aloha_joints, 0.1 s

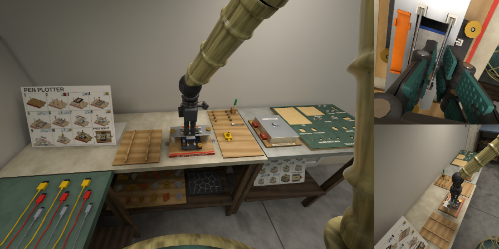R joints 151 0 22 114 -17 -40 121, 643 -42 100, 0 0 -100, -100 -3 0, 12. Torso joints 531. Base. Head -3 39. Camera 136 -5 550, 78 -4 -63, -5 -100 0
[2.635, 0.004, 0.379, 1.991, -0.290, -0.693, 2.104, 0.10, 0.531, 0.000, 0.000, 0.000, -0.050, 0.679]

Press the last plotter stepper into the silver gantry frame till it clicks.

[2.634, 0.005, 0.379, 1.992, -0.289, -0.693, 2.103, 0.11, 0.530, 0.000, 0.000, 0.000, -0.049, 0.680]
